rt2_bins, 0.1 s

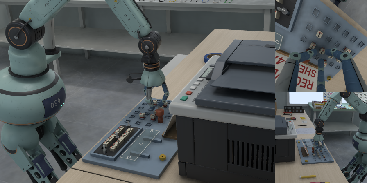R 478 84 73, -1 1 -100, 0 100 1, 26, tips 0 -21 146, 19 11 147, -18 10 147. Base. Camera 1126 -1231 811, -44 80 -42, 89 44 -9

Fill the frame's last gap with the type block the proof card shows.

0 128 128 125 128 128 128 208 128 128 128 128 128 128 128 128 128 128 128 128
